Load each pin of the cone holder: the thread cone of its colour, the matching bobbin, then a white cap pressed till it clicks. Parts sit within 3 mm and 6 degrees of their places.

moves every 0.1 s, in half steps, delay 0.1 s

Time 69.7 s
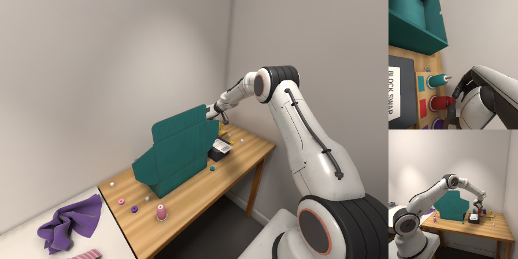C532 R518650494506590543401501513010t525544655i525587656m509563595r486560584l470557576e560542377

R501496498t500499500i500502500
R501496498t501498500i500502500
Rt500497500i500503500
R499494497t499494500i499506500m500500502r500499501l500500501
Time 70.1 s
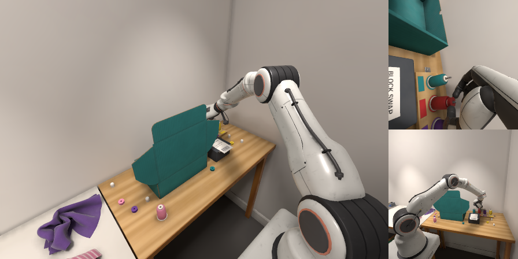C532 R518649495506590543401501512013t525542655i525589657m509563594r486560584l470557576e560542377

R499486497t499496500m500499506r500499503l500499502
R502476497m500499508l500500504
R513468494500506500500m500500507r500500503l500500504
R530468490499512502500t500501500m500500505r500500503l500500504
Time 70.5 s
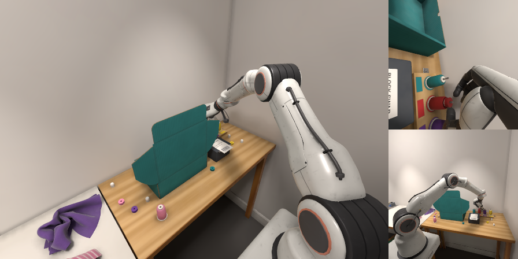C532 R518646494506590543401501513019t524538655i524594657m509562601r486559587l469557580e560541376

R552472481499516502500r500500503
R572482474497520501500r500500503l501500502
R587492470497524501500r500500503l501500502
R593504468497526501500m500500501r500499502l501499501
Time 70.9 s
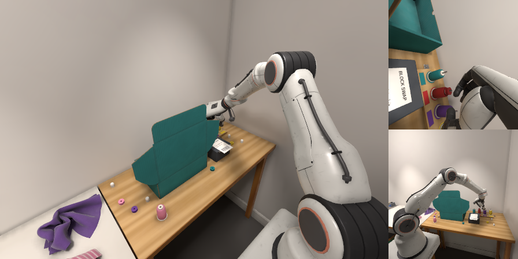C532 R534642490511591540404499529018t524539655i524595657m509562605r486559592l470556584e566530370

R596518468497526501500r500499502l500499501
R592530470498524499500
R581548473497522498500
R567560476497520498500
